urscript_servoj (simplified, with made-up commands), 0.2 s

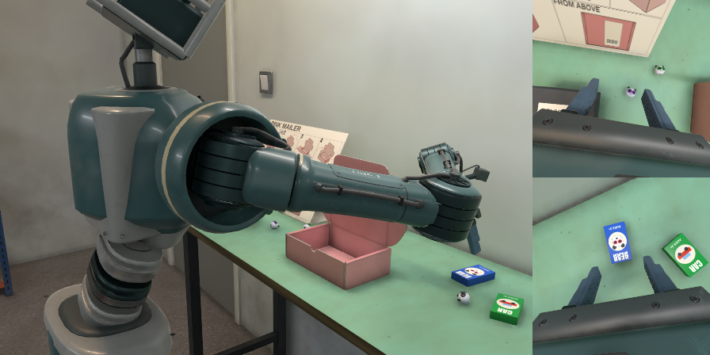R joints 75 34 -77 77 57 -77 53, 633 -218 102, 40 -8 -91, -18 -98 1, 67. L joints 88 73 -97 110 68 -57 37, 512 346 125, 51 -5 -86, -11 -99 0, 68. Torso joints 377. Base. Camera -277 -779 504, 56 79 -25, 82 -58 -1
right: servoj([1.3111, 0.5886, -1.3410, 1.3361, 1.0026, -1.3424, 0.9299])
right: rq_move(100)
left: servoj([1.5376, 1.2821, -1.6860, 1.9235, 1.1927, -0.9900, 0.6480])
left: rq_move(99)
set_torso([0.377])
set_base([0.000, 0.000, 0.0000])

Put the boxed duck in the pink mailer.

left: servoj([1.5888, 1.3761, -1.6406, 1.8282, 1.4318, -1.1087, 0.2628])
set_base([0.000, 0.000, -0.0001])
